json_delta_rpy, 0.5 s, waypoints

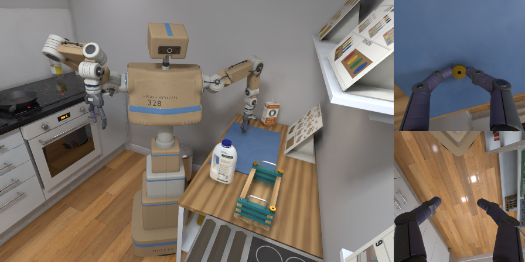R 294 -311 332, 1 0 -100, 80 61 0, 62, tips 0 -40 146, 0 39 147. L -113 591 32, 0 0 -100, 60 -80 0, 17, tips 0 17 145, 0 -17 146. Base. Camera 1247 -68 837, -85 19 -50, 17 98 7

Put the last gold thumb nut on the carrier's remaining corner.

{"right": {"position": {"x": 0.1, "y": -0.4, "z": -0.1}, "thumb": {"thumb_x": 0.0, "thumb_y": 0.1, "thumb_z": 0.0}, "index": {"index_x": 0.0, "index_y": -0.3, "index_z": 0.0}}, "left": {"position": {"x": -0.2, "y": 0.1, "z": 18.2}, "rotation": {"roll": 0.1, "pitch": 0.0, "yaw": 0.0}, "grip": 0.02, "thumb": {"thumb_x": 0.0, "thumb_y": -31.8, "thumb_z": -18.3}, "index": {"index_x": 0.0, "index_y": 44.6, "index_z": -29.9}}, "base": {"forward": 0.0, "left": 0.1, "turn_left": 0.0}}
